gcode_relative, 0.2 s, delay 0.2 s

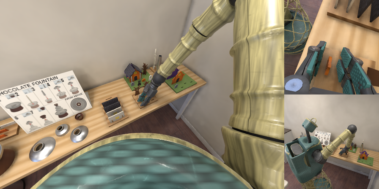R 568 -10 54, -27 49 -83, 88 48 0, 36. Base. Head -1 51. Camera 126 -2 696, 62 -1 -78, -2 -100 0

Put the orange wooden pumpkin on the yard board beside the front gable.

G91 G1 X0.2 Y-0.1 Z-0.4 A0.0 B0.0 C0.0 S0.0
